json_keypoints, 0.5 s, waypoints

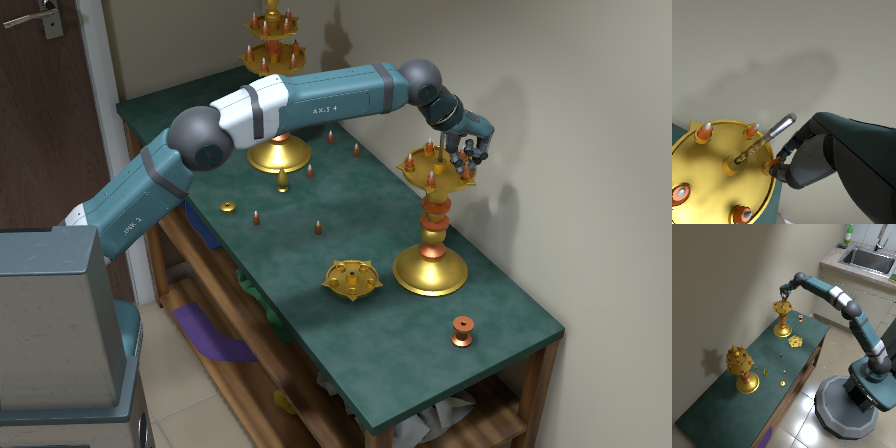R 299 -687 291, 0 0 -100, 31 -95 0, 0, tips 16 37 124, 16 59 125, 7 45 62. Base. Camera -988 -404 1253, 76 -3 -65, -4 -100 0
{"arm": {"points": [299.4, -686.4, 411.4, 296.3, -677.5, 291.3, 302.6, -696.5, 291.4], "thumb": [15.8, 36.9, 123.7], "index": [15.7, 59.1, 124.7], "middle": [6.9, 44.7, 62.3]}, "base": [0.0, 0.0, 0.000]}

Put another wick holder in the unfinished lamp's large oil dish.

{"arm": {"points": [299.4, -685.5, 401.9, 296.4, -676.4, 281.9, 302.7, -695.7, 281.9], "thumb": [16.4, 50.7, 119.2], "index": [17.6, 45.8, 119.9], "middle": [6.9, 44.2, 63.0]}}
